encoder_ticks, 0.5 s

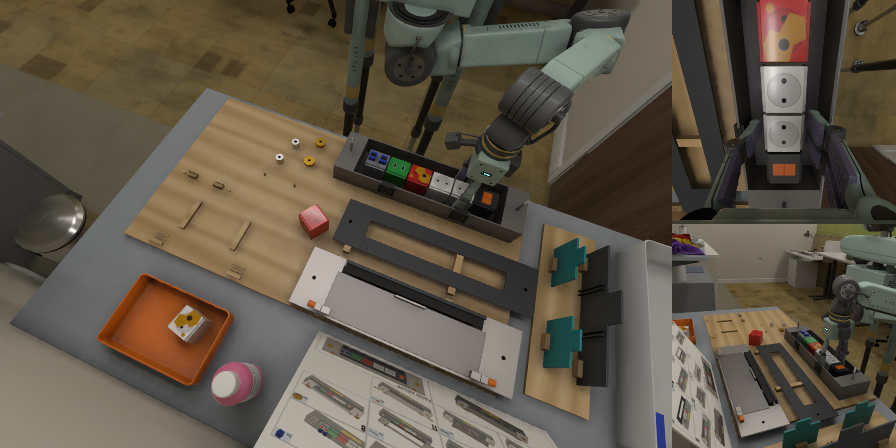R joints -99 102 67 128 66 100 65, 512 181 58, 0 0 -100, -99 15 0, 56. Torso joints 601. Base. Camera 920 -17 624, -42 -7 -90, -24 97 4
918,3207,2807,3509,2797,3185,2789,56,601,0,0,2048

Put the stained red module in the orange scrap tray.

911,3234,2802,3500,2775,3174,2799,56,600,0,0,2048
